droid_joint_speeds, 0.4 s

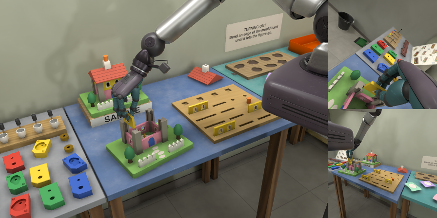R joints 15 76 52 86 -29 23 -57, 532 286 141, 1 5 -100, 11 99 5, 4, tips 15 36 124, 24 55 126, 7 55 126, -10 41 60, -21 40 54. Torso joints 860. Base. Camera -181 748 671, 64 -56 -52, -67 -74 -4

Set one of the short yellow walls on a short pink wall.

[-0.01, 0.03, -0.01, -0.02, -0.01, -0.01, -0.01, 1.00, 0.000, 0.000, 0.000, 0.000, 0.000, 0.000, 0.000, 0.000, -0.003, 0.000, 0.000, 0.000, -0.001, 0.003, -0.002, 0.000, 0.000, 0.000, 0.000]
